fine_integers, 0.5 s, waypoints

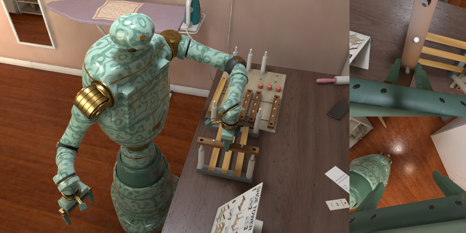R 139 -479 120, 0 0 -100, 0 -100 0, 110. L 478 75 214, 1 0 -100, -36 93 -1, 31. Base. Camera 888 -794 1305, -45 56 -70, 80 60 -3
13900,-47885,12030,-31407,-11,13,11000,47750,7517,21438,-5693,30819,-71,3106,0,0,0

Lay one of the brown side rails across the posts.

13894,-47888,12033,-31408,-12,7,11000,47734,7688,20804,-5718,30825,-70,2118,-3,5,2
